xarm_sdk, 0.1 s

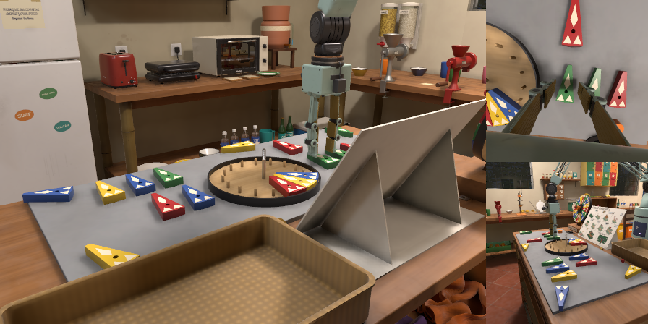R 796 -268 66, 0 0 -100, -2 -100 0, 62. Base. Camera 6 592 431, 76 -55 -34, -59 -81 -1
arm.set_servo_cartesian([796.1, -267.9, 65.9, -180.0, 0.0, -1.3])
arm.set_gripper_position(298)
base.move(0.0, 0.0, 0.0)

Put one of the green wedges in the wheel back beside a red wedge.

arm.set_servo_cartesian([795.9, -267.9, 54.9, -180.0, -0.1, -1.3])
base.move(-0.1, 0.0, 0.0)
